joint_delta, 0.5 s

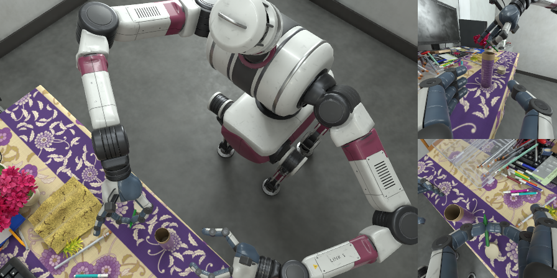R joints 153 19 70 85 -74 -45 108, 788 40 883, 38 47 -80, 72 -69 -6, 0, tips 0 -12 128, 23 82 143, 0 6 130, -23 83 143. L joints 71 66 142 104 151 37 -173, 708 214 835, 44 -90 -7, -90 -44 0, 75, tips 0 47 145, 23 -45 147, 0 -45 147, -23 -45 147. Torso joints 6. Camera 790 326 1757, -32 -31 -90, -68 73 -1

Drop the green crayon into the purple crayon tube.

R480548527586399688514500t500503499i500500500m500495497r500500500 L501500500500500500501501t500500500i500500500m500500500r500500500
